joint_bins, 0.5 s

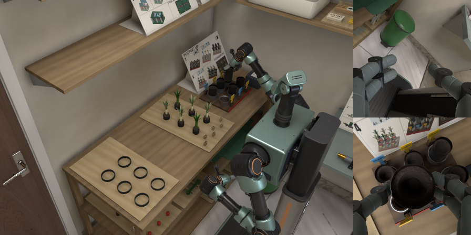R joints 41 44 94 33 -107 110, 595 -509 225, 45 -19 -87, -39 -92 0, 50, tips 0 -33 145, 12 34 146, -12 34 146. L joints -35 6 138 64 -97 55, 207 51 14, -8 -84 -53, -73 -31 60, 44, tips 0 31 145, 12 -30 147, -12 -30 147. Torso joints 609. Base. Camera -242 1081 1409, 46 -58 -67, -78 -62 0

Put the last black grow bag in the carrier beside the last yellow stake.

72 121 168 125 149 149 71 128 128 128 128 128 128 128 128 128 128 128 128 128 128 128 90 128 128 128 128 128 128 128 128 128 128 128 128 128
